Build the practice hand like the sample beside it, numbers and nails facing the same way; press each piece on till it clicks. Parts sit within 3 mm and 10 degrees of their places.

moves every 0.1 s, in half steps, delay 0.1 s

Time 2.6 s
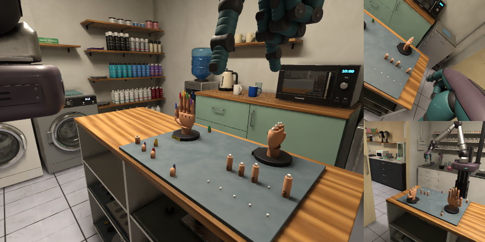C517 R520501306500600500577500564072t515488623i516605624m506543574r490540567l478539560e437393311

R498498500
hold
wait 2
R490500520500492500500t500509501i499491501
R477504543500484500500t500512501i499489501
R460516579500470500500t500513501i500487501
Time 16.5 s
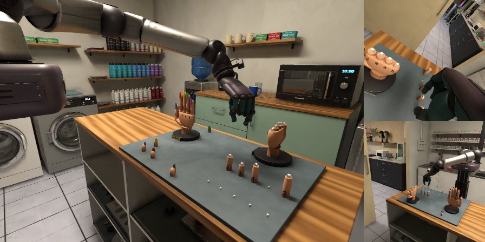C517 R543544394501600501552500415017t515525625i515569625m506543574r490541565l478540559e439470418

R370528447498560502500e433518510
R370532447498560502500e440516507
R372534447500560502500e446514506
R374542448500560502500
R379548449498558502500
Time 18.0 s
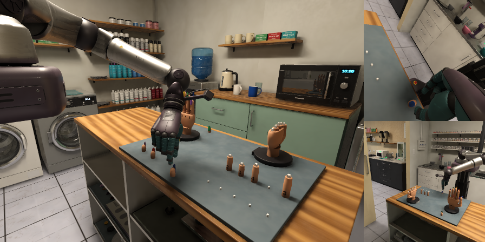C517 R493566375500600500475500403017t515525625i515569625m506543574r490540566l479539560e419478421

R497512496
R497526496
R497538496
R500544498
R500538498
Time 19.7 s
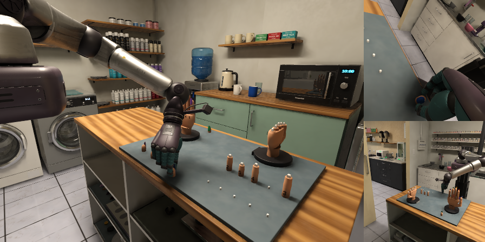C517 R493577375500600500475500403008t515531625i516565625m506543574r490540566l479539560e421484421

R499488496t500505500i500495500
R502474498t500503499i500497499e496490501
R513454502500494500500t500510497i501490497m500500498r500500498l500501498e494482501
R530442509500486500500t501516494i502484494m500500497r500500497l501500497e494480501
R561436523500470500500t502519493i503482494
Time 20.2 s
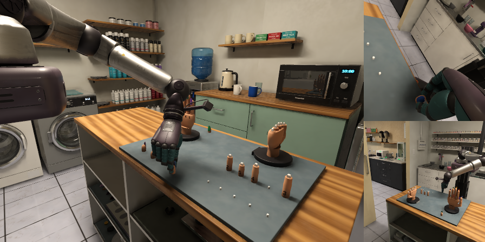C517 R493573375500600500476500403003t515535625i515562625m506543574r490540566l479539559e420482421

R590438534500456500500t502519493i503482493m500500497r500500497l501500497
R611444540500446500500m500500497r500500497
R618450543500442500500m500500497l500500498e542486498
R618454543500440500500m500500497r500500497l500500498e544488498
R620456543500440500500e548490495
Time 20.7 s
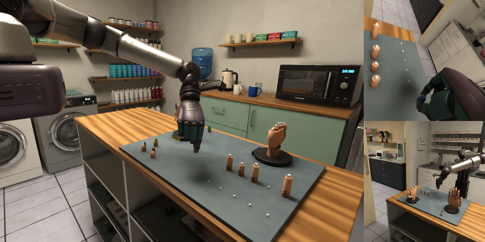C517 R516558384500600500513500401001t515536624i515561625m507544569r490540561l479539555e428477421

R620458545500440498500m500500497r500501497l500501498
R620462545502440498500
R622464544502440498500m500500497r500501498l500501498
R622464544502440500500e572476481
R622464544502440500500e579482477
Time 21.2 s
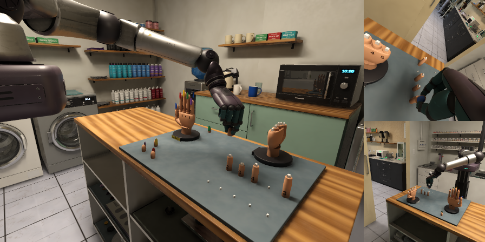C517 R543550394499600499557500418001t515536624i515561625m507544565r490541558l479540552e442472418

R622466544502440498500m500501498r499501499l500501499e578476471
R622464544502440498500e585472464
R620470545502440498500e594476456
R623470546502440500500e600482445
R620472545502440500500e608490435
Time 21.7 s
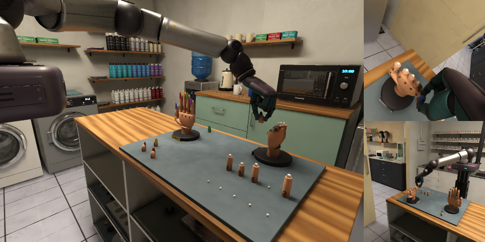C517 R571542405500600499588500453002t515536624i515561625m507545563r490542556l478541551e462467409

R607478539502446500500
R587486531504456499500
R552500519504474499500
R522514508
R503516504
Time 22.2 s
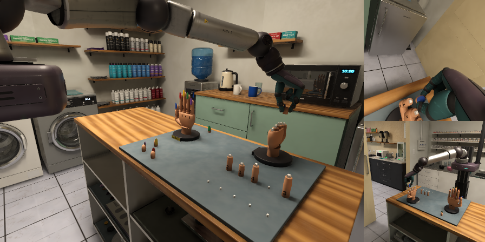C517 R591538412499600499599500484002t515536624i515561625m507545563r490542556l478541551e478467398

hold
hold
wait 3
R498500498
R496500499
hold
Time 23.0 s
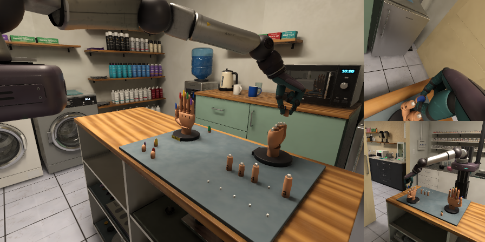C517 R591541413500600500599500485002t515536624i515561625m507545563r490542556l478541551e479468397

hold
hold
R497514494504492497500
R495530493506486497500
R495532493506488497500
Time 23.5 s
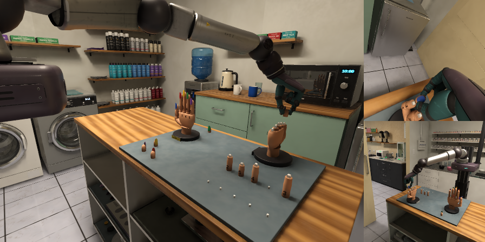C517 R591542413500600501599500488002t515536624i515561625m507545563r490542556l478541551e478468398

R497522496
R500514498
R499512496
R499510496
R497512496
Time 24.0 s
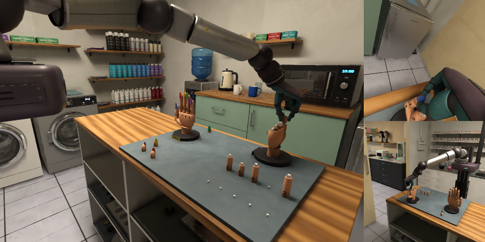C517 R591547413501600503600499492002t515536624i515561625m507545563r490542556l478541551e479468397

hold
hold
hold
R497512496t503527488i505473488r500501500
R495516497500498502500t504533484i507468484
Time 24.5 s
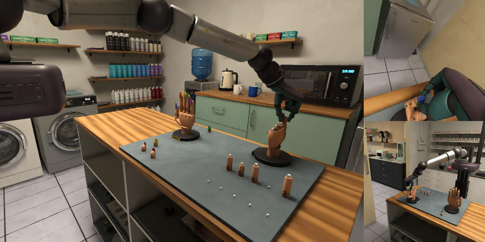C517 R591547413502600503600499492002t515536624i515561625m507545563r490542556l478541551e479469397

R495522497t504533483i507467483
R495528495r500501499
R495534495
R495538495
R495534495
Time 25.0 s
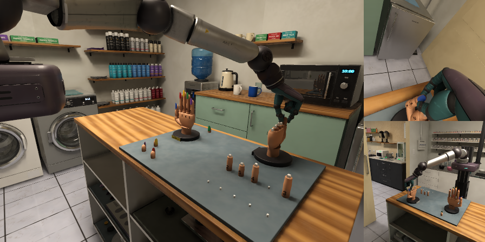C517 R591549413502600504600498493001t515537624i516561625m507545563r490543556l478541551e479469397

R495536493498500502500
hold
R495532493
R495520495
R495506495
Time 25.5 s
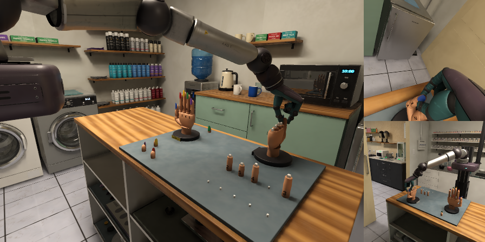C517 R591549413503600503600497493001t515537623i516560625m507545563r490543556l478541551e479470397

R497504494
hold
hold
R495502495t503526489i505475489
R495500495t501509497i502491497
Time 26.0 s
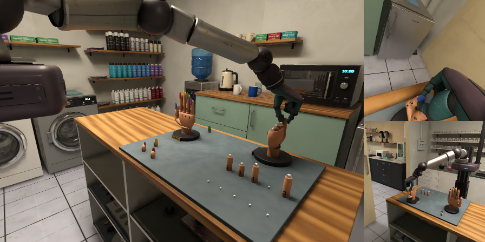C517 R591549413502600503600498493001t515537624i516560625m507545563r490543556l478541551e479469397

R495496495t500499500i500501500
R495490495t500497500i500503500
R492472491500498500500t500495500i500504500e493486505
R485456485500494500500t499488500i499507500m500499505r500498503l500500503
R459448465500482500500t500491501i500508500m500499506r500499503l500499503
